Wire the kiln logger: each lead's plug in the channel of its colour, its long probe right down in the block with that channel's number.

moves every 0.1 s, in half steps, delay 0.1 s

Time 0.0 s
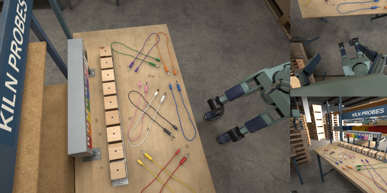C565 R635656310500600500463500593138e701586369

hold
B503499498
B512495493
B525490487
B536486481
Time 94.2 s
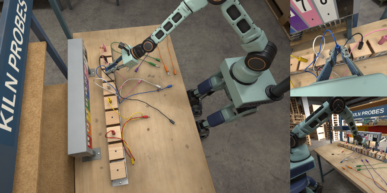C565 R462720393423562488484500599016e579617421

hold
R500514500
R498530500
R496542500
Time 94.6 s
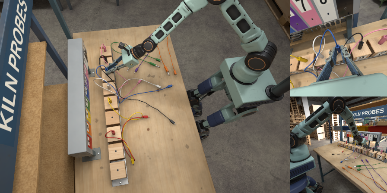C565 R462720393423562487484500599016e579618421

R494546500
R496540500
R496540500
R496540500
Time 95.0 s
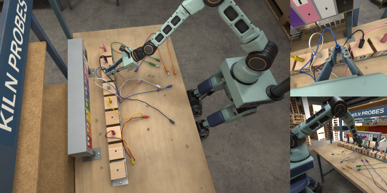C565 R462724393421560487484499599016e577623424

R496538500500500492500
hold
R498534500
R498532500
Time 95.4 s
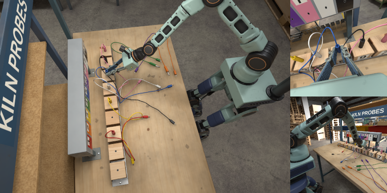C565 R462725393421560487484500599016e577624424

R500524500
R502516500
R504506500
R506498500
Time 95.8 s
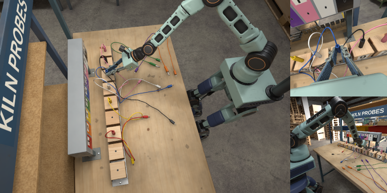C565 R462725393421560487484500599016e577623424

R506496500
hold
hold
R504496500
R504494500
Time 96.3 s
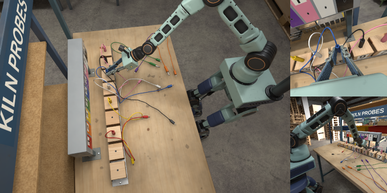C565 R462725393422562487484500599016e577621423

hold
R504492500
hold
hold
R504496500
